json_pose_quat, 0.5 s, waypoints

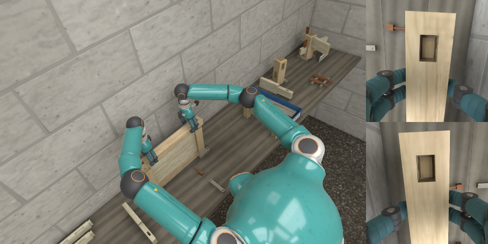R 578 -128 255, -1 1 -100, -100 0 1, 38, tips 0 -27 145, 12 28 146, -12 28 146. L 578 135 254, -2 0 -100, 100 -1 -2, 38, tips 0 27 145, 12 -27 146, -12 -27 147. Base. Camera -148 396 1219, 58 -39 -72, -67 -73 -14
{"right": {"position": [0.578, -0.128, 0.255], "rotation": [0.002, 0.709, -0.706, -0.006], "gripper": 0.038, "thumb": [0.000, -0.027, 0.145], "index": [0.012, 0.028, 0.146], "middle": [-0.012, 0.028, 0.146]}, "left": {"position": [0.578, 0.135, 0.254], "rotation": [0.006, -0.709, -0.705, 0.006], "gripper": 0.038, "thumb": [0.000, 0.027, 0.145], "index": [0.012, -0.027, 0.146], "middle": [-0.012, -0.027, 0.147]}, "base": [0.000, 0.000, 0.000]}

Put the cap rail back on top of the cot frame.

{"right": {"position": [0.578, -0.126, 0.245], "rotation": [0.001, 0.709, -0.705, -0.004], "gripper": 0.023, "thumb": [0.000, -0.014, 0.142], "index": [0.012, 0.017, 0.144], "middle": [-0.012, 0.017, 0.144]}, "left": {"position": [0.578, 0.133, 0.244], "rotation": [0.005, -0.709, -0.705, 0.005], "gripper": 0.023, "thumb": [0.000, 0.015, 0.141], "index": [0.012, -0.016, 0.143], "middle": [-0.012, -0.015, 0.144]}}
